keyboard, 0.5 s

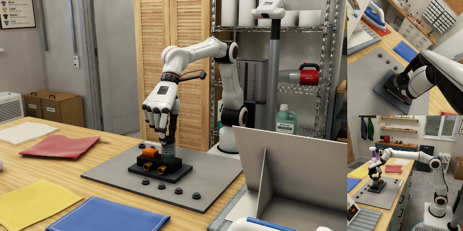R -29 427 1160, 1 100 0, -40 0 -92, 26, tips 21 34 176, 21 99 178, 9 63 90, -14 59 80, -31 59 73. Base. Camera 578, -1 29 96, 100 2 0

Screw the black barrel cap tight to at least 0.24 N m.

> a1 f1 s1 e35 x14 thumb 0 -5 1 index 0 4 1 middle 0 1 -1 ring 0 1 -1 little -1 1 0
